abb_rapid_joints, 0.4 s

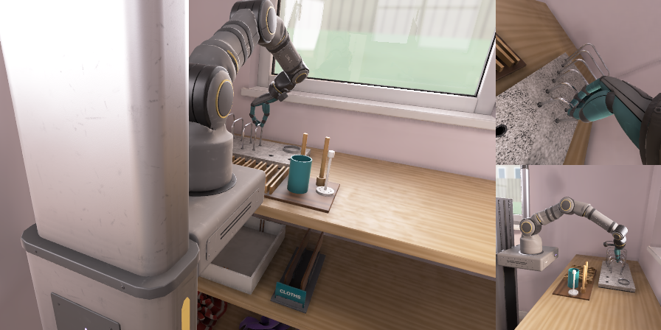R joints -1 53 -8 66 50 66 -118, 590 78 111, 13 2 -99, 3 100 2, 2, tips 13 31 105, 18 46 104, 4 46 101. Torso joints 584. Base. Camera -441 -301 388, 86 35 -37, 39 -92 6
MoveAbsJ [-0.9,53.0,-7.6,65.7,49.9,66.0,-117.5], vmax, fine, tool0;
g_MoveTo 2.4;
Set_thumb [12.9,30.8,104.7];
Set_index [18.2,45.8,103.5];
Set_middle [3.8,45.8,101.1];
Set_torso [583.6];
Set_base [0.0,0.0,0.0];

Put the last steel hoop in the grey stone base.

MoveAbsJ [-0.2,53.8,-7.0,65.2,50.5,66.7,-118.4], vmax, fine, tool0;
g_MoveTo 0.4;
Set_thumb [13.0,35.3,103.5];
Set_index [18.1,43.8,102.6];
Set_middle [4.0,43.8,100.6];
Set_base [0.1,0.1,0.0];
